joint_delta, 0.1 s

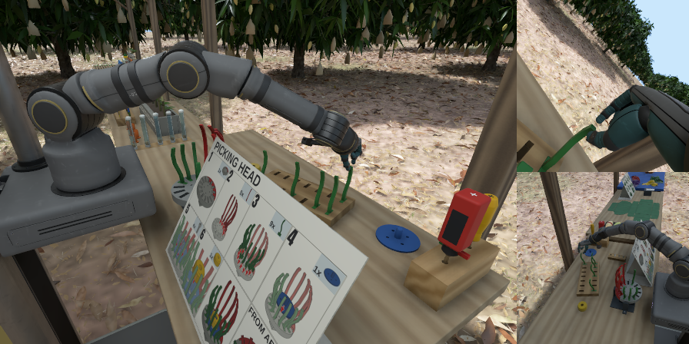R joints 33 66 10 55 62 34 -94, 685 -191 142, 31 10 -95, 90 28 32, 8, tips 13 24 105, 13 54 106, 5 36 62. Torso joints 591. Base. Camera 119 -674 479, 44 77 -46, 87 -49 0

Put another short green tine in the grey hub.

R495523500480499493499492t500505500i501493500m500500500
